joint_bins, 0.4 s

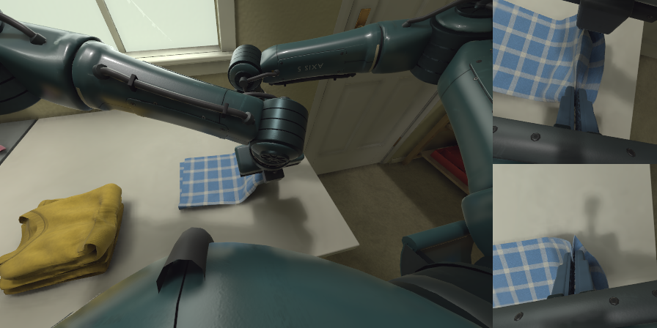R joints 105 30 -108 100 -90 80 70, 487 -126 880, 16 -10 -98, -2 -99 10, 4. L joints 107 -5 -101 107 75 -78 115, 367 -122 900, 46 -11 -88, -4 -99 10, 4. Torso joints 302. Base. Head -14 49. Camera 105 -19 1227, 64 -16 -75, -24 -97 0

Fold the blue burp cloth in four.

131 90 129 105 132 147 143 2 128 173 130 168 112 144 128 7 129 128 128 128 128 128
